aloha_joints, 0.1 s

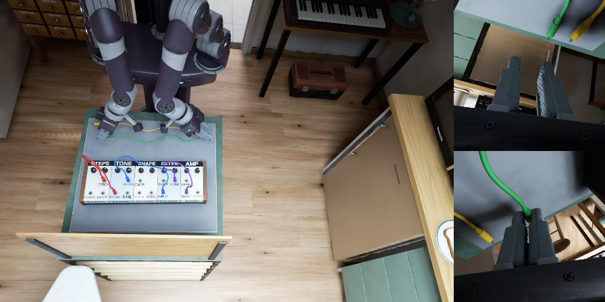R joints -22 24 3 133 120 -33 -2, 378 -177 60, 19 -43 -88, 95 -14 28, 8. L joints -28 32 -4 130 130 -53 -16, 362 185 85, 7 66 -75, -99 -3 -12, 22. Torso joints 688. Base. Camera 925 106 1111, -43 13 -89, 1 99 14
[-0.486, 0.555, -0.067, 2.266, 2.265, -0.928, -0.275, 0.24, -0.376, 0.426, 0.056, 2.314, 2.102, -0.578, -0.036, 0.08, 0.688, 0.000, 0.000, 0.000]

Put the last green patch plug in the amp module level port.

[-0.519, 0.634, -0.052, 2.222, 2.302, -1.005, -0.330, 0.24, -0.313, 0.368, 0.068, 2.335, 2.053, -0.434, 0.041, 0.00, 0.688, 0.000, 0.000, 0.000]
